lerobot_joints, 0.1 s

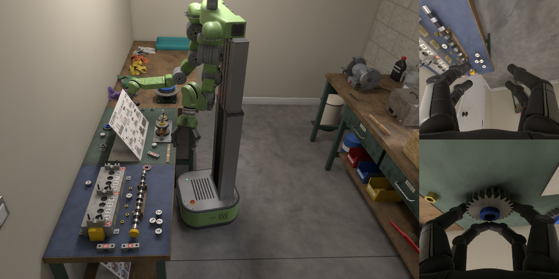R joints 9 -2 27 59 157 66 83, 589 -295 835, 45 -14 -88, 31 95 0, 75, tips 19 -45 146, 18 46 146, -18 4 139, -18 -5 140. L joints 62 -25 71 86 125 141 35, 281 569 1130, 18 34 -93, -88 47 0, 64, tips 18 40 146, 18 -40 147, -18 -40 146, -18 40 147. Torso joints 843. Base. Camera 482 1741 2023, -22 -78 -58, -97 23 5
{"right_j1.pos": 8.9, "right_j2.pos": -1.6, "right_j3.pos": 26.8, "right_j4.pos": 59.0, "right_j5.pos": 156.9, "right_j6.pos": 66.3, "right_j7.pos": 83.1, "right_grip.pos": 60, "right_thumb_x.pos": 18.7, "right_thumb_y.pos": -44.6, "right_thumb_z.pos": 145.9, "right_index_x.pos": 18.4, "right_index_y.pos": 46.4, "right_index_z.pos": 146.1, "right_middle_x.pos": -18.4, "right_middle_y.pos": 4.1, "right_middle_z.pos": 139.5, "right_ring_x.pos": -18.4, "right_ring_y.pos": -5.2, "right_ring_z.pos": 139.8, "left_j1.pos": 61.8, "left_j2.pos": -25.2, "left_j3.pos": 71.3, "left_j4.pos": 85.9, "left_j5.pos": 125.0, "left_j6.pos": 141.3, "left_j7.pos": 34.9, "left_grip.pos": 51, "left_thumb_x.pos": 18.2, "left_thumb_y.pos": 39.9, "left_thumb_z.pos": 146.3, "left_index_x.pos": 18.4, "left_index_y.pos": -40.2, "left_index_z.pos": 146.7, "left_middle_x.pos": -18.4, "left_middle_y.pos": -40.4, "left_middle_z.pos": 146.5, "left_ring_x.pos": -18.4, "left_ring_y.pos": 40.4, "left_ring_z.pos": 146.6, "t1.pos": 843.1, "forward.pos": 0.0, "left.pos": 0.0, "turn_left.pos": 0.0}

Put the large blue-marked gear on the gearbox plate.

{"right_j1.pos": 8.9, "right_j2.pos": -2.0, "right_j3.pos": 27.5, "right_j4.pos": 59.4, "right_j5.pos": 155.8, "right_j6.pos": 68.2, "right_j7.pos": 83.4, "right_grip.pos": 48, "right_thumb_x.pos": 18.4, "right_thumb_y.pos": 0.3, "right_thumb_z.pos": 131.4, "right_index_x.pos": 18.4, "right_index_y.pos": -17.6, "right_index_z.pos": 119.1, "right_middle_x.pos": -18.4, "right_middle_y.pos": -25.6, "right_middle_z.pos": 117.6, "right_ring_x.pos": -18.4, "right_ring_y.pos": 25.5, "right_ring_z.pos": 117.9, "left_j1.pos": 61.9, "left_j2.pos": -25.2, "left_j3.pos": 71.2, "left_j4.pos": 86.0, "left_j5.pos": 125.1, "left_j6.pos": 141.2, "left_j7.pos": 34.9, "left_grip.pos": 51, "left_thumb_x.pos": 18.2, "left_thumb_y.pos": 39.7, "left_thumb_z.pos": 146.3, "left_index_x.pos": 18.4, "left_index_y.pos": -40.6, "left_index_z.pos": 146.7, "left_middle_x.pos": -18.4, "left_middle_y.pos": -40.6, "left_middle_z.pos": 146.5, "left_ring_x.pos": -18.4, "left_ring_y.pos": 40.6, "left_ring_z.pos": 146.6, "t1.pos": 843.3, "forward.pos": 0.0, "left.pos": -0.1, "turn_left.pos": 0.0}
